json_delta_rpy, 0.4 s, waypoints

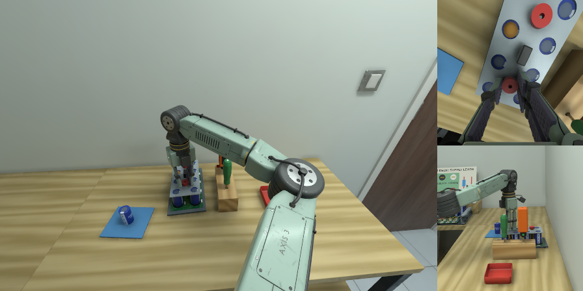R 751 -35 100, 0 0 -100, 25 -97 0, 26. Base. Camera 242 -24 553, 82 -23 -52, -27 -96 0

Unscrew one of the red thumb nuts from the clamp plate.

{"arm": {"position": {"x": 0.9, "y": -0.2, "z": -0.2}, "rotation": {"roll": 0.0, "pitch": 0.0, "yaw": 12.6}, "grip": 0.30}, "base": {"forward": -0.1, "left": 0.0, "turn_left": 0.0}}
